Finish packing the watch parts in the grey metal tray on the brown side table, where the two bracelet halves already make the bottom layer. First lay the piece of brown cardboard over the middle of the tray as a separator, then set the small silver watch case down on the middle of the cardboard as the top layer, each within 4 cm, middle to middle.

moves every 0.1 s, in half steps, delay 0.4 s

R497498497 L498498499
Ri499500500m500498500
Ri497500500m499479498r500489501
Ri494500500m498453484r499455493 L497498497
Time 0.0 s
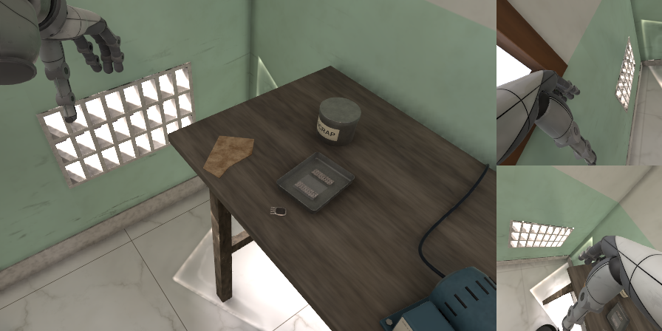C546 R445588372500600500516500599104t509490633i525612635m507613635r489613631e436480281 L330594422500600500484500401104t509510633i525388635m506387635r489387631e270604368

Ri493500499m500442458r499437468
Rm501458454r500446443
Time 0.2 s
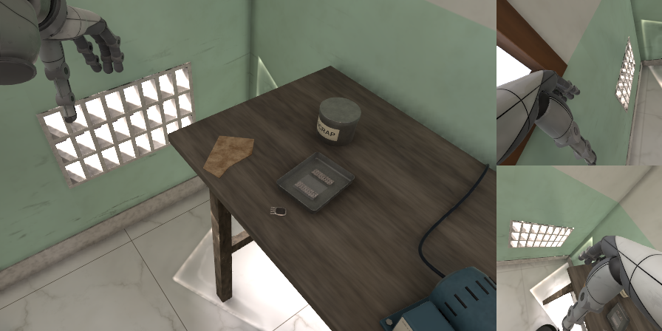C546 R445588372500600500516500599104t509490633i525612635m507612635r489613631e436480281 L330594422499600500484500401104t509510633i525388635m506387635r489387631e270604369

Rm502482467r501475449
Rr501495476
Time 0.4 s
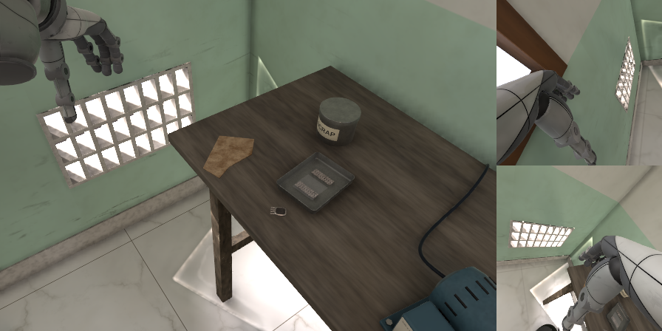C546 R445588372500600500516500599095t509490633i522612635m505589632r488596632e436480281 L330594422499600500484500401104t509510633i525388635m506387635r489387631e270604369

Rm500499493r501499493
Rm500500495r501501497
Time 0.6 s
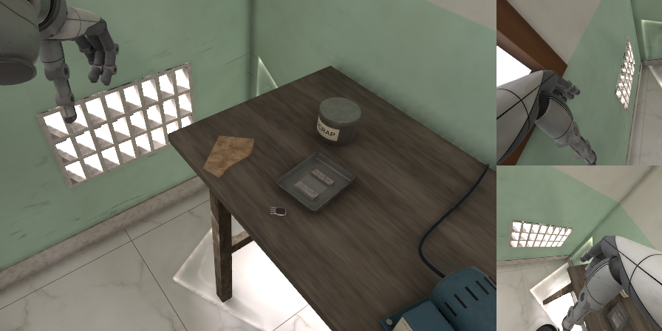C546 R445588372500600500516500599076t509490633i517612634m506551598r488548600e436480281 L330594422499600500484500401104t509510633i525388635m506387635r489387631e270604368

R499500497 L498502499
R499508497e501516503 L498510499e502510501
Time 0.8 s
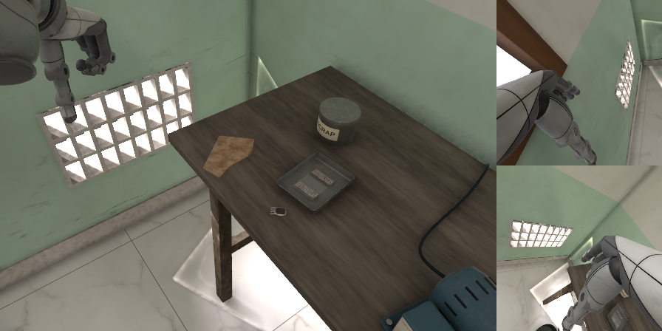C546 R445588372500600500516500599074t509490633i517612634m507547585r489543574e436480281 L330594422499600500484500401104t509510633i525388635m506387635r489387631e270604368

R499522497e501528503 L496524499e501526503
R497538497e501542503 L496536499e501540503
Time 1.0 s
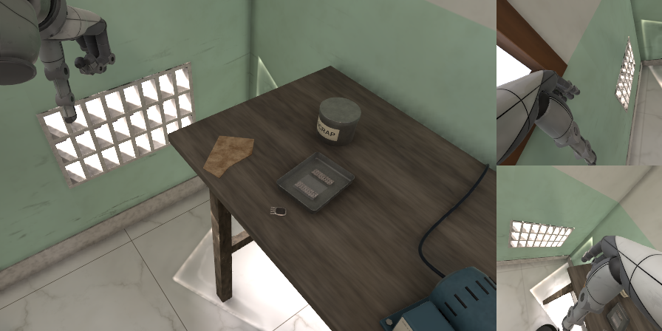C546 R445588372500600500516500599074t509490633i517612634m506547582r489543573e436480281 L330594422499600500484500401104t509510633i525388635m506387635r489387631e270604368

R496548499e506552502 L498546499e500546500
R496554499e507558503 L499554497e498550495
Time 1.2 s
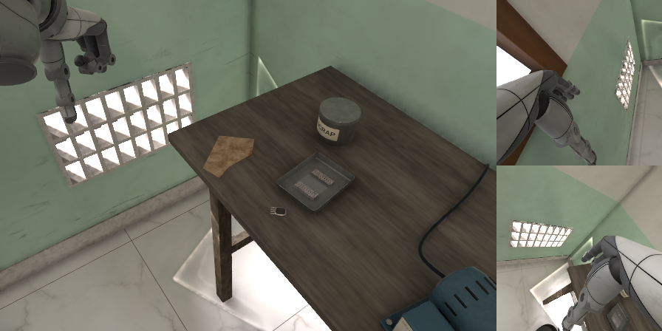C546 R446589372500600500516500599074t509490633i517612634m507547581r490544571e436481281 L330595422500600500484500401104t509510633i525388635m506387635r489387631e270605368

R499550497e507554503 L499554497e497548497
R499544497e505550504 L496546499e498544499
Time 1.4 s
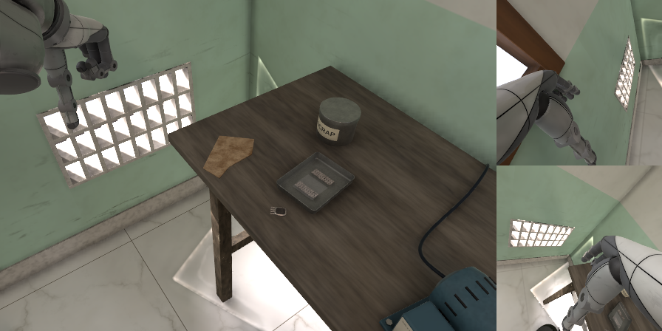C546 R446593372500600500516500599074t509490633i517612634m507547581r490544571e436485281 L330599422499600500484500401104t509510633i525388635m506387635r489387631e270609368

R497538497e501544503 L496538499e502542501
R497538497e501544503 L496538499e504542501
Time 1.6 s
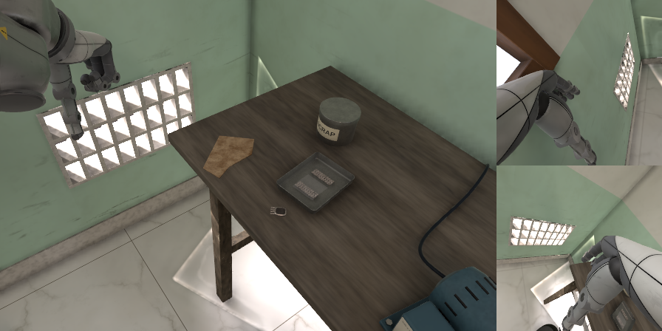C546 R445598372500600500516500599074t509490633i517612634m507547581r490544571e436491281 L330605422500600500484500401104t509510633i525388635m506387635r489387631e270614368

R499538497e501544503 L499540497e502542501
R499540497e503546503 L499542497e502542501
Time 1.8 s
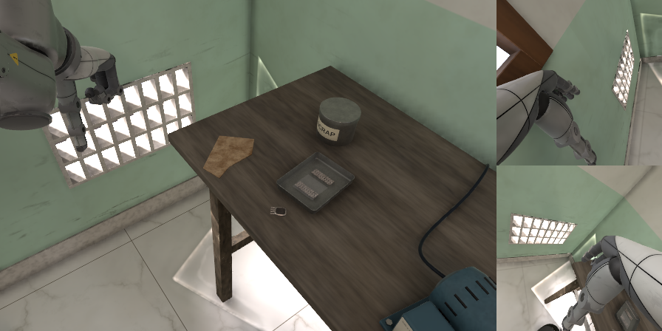C546 R446603372500600500516500599074t509490633i517612634m507547581r490544571e437496281 L330610422499600500484500401104t509510633i525388635m506387635r489387631e269619368

R498538499e501544503 L498540499e502540501
R496540499e501546503 L498540499e502542501
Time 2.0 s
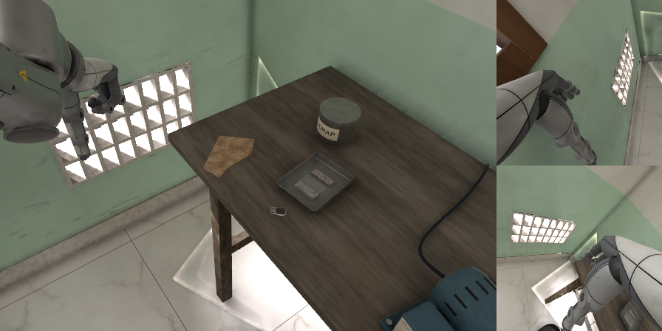C546 R445608372500600500516500599074t509490633i517612634m507547581r490544571e437500281 L330614422500600500484500401104t509510633i525388635m506387635r489387631e269623368

R497542497e501546503 L498542499e501542503
R497542497e501546503 L497542497e501544503
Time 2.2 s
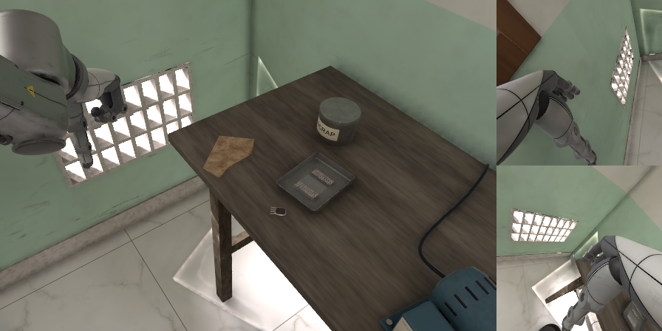C546 R446612372500600500516500599074t509490633i517612634m507547581r490544571e437504281 L330619422500600500484500401104t509510633i525388635m506387635r489387631e269628368

R499536497e499544502 L496538499e503542503
R496528499e496536500 L498528499e506538507
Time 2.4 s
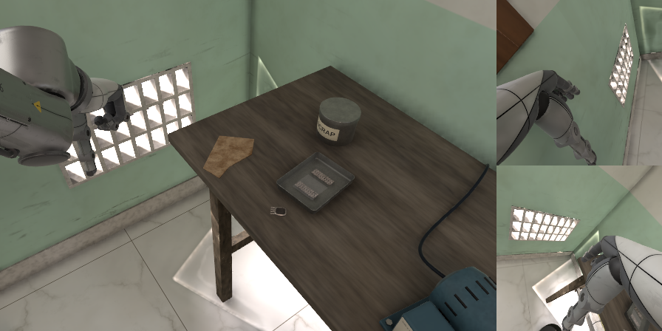C546 R445616372500600500516500599074t509490633i517612634m507547581r490544571e437509281 L330623422499600500484500401104t509510633i525388635m506387635r489387631e270632368

R499514497e497522501 L498514499e507522505
Le503508503
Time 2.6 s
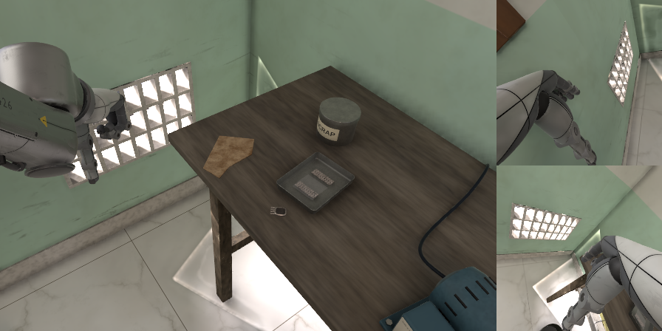C546 R445621372500600500516500599074t509490633i517612634m507547581r490544571e437513281 L330628422499600500484500401104t509510633i525388635m506387635r489387631e269636368

L499498497
hold
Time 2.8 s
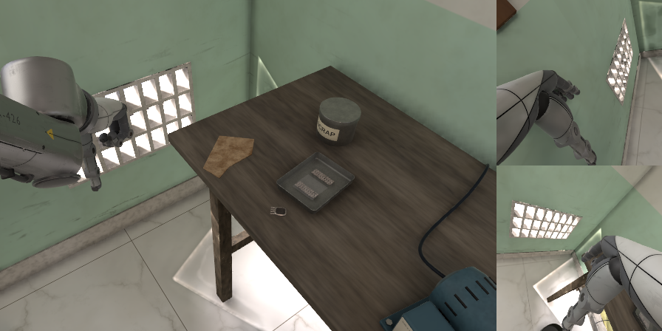C546 R445624372500600500516500599074t509490633i517612634m507547581r490544571e436517281 L330631422499600500484500401104t509510633i525388635m506387635r489387631e270641368

hold
hold
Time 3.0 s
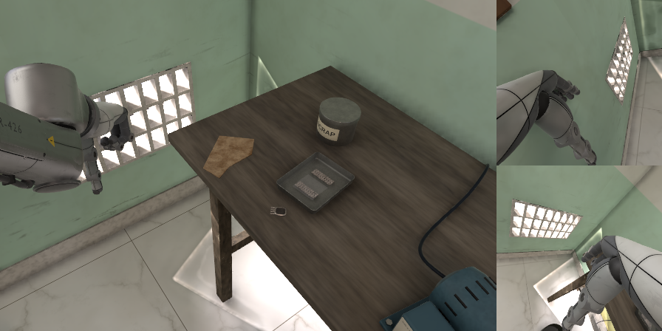C546 R446625372500600500516500599074t509490633i517612634m507547581r490544571e435518281 L330632422500600500484500401104t509510633i525388635m506387635r489387631e270642369

R498498499
R507496505503506499500
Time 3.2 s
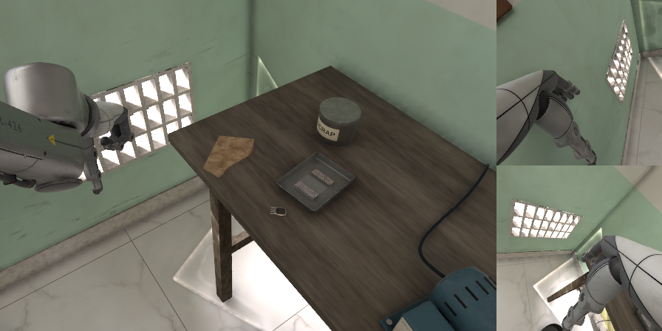C546 R445625372500600500516500599074t509490633i517612634m507547581r490544571e435518281 L330632422499600500484500401104t509510633i525388635m506387635r489387631e270642369

R523490513509514499500
R542484523514524497500
R561480530518532498500
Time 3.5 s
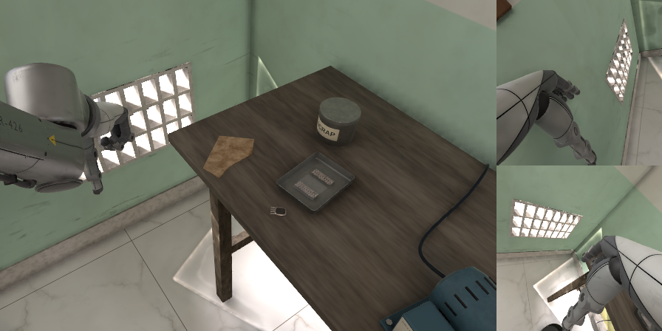C546 R446625372500600500516500599074t509490633i517612634m507547581r490544571e435518281 L330632422499600500484500401104t509510633i525388635m506387635r489387631e270642369

R577480534520542497500e524544488
R589480537522550498500e530556488
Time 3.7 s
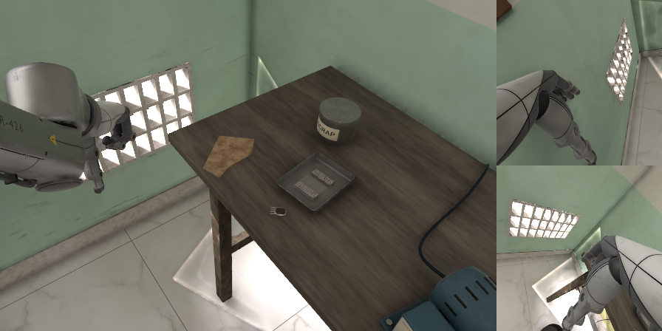C546 R448624373500600502520498598074t509490633i517612634m507547581r490544571e436519281 L330632422500600500484500401104t509510633i525388635m506387635r489387631e270642369

R592484534522556500500e532562495
R596490529521560502500e532564506
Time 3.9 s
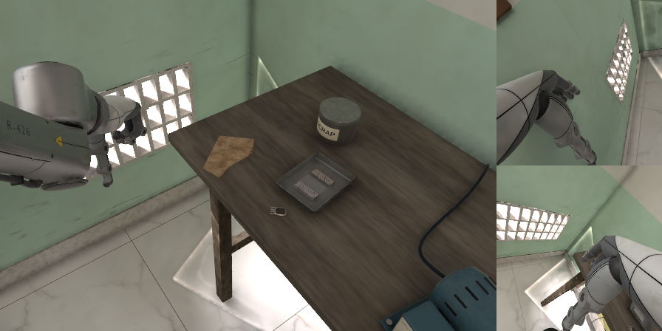C546 R454623377501600508531492595074t509490633i517612634m507547581r490544571e437521280 L330632422499600500484500401104t509510633i525388635m506387635r489387631e270642369

R591500525516564504500e532568517
R581508523510564508500
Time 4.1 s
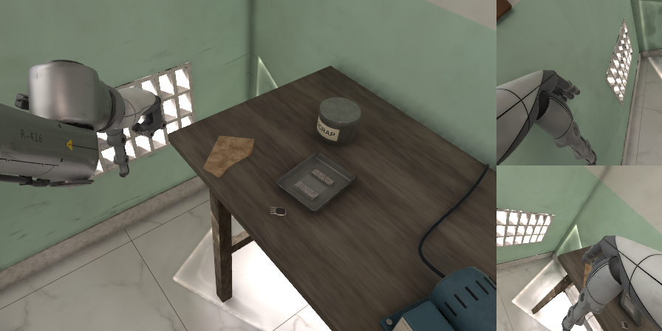C546 R463621381503599515546485587074t509490633i517612634m507547581r490544571e440526278 L330632422500600500484500401104t509510633i525388635m506387635r489387631e270642369

R563516520505564510500
R545522518498560510500e524558554
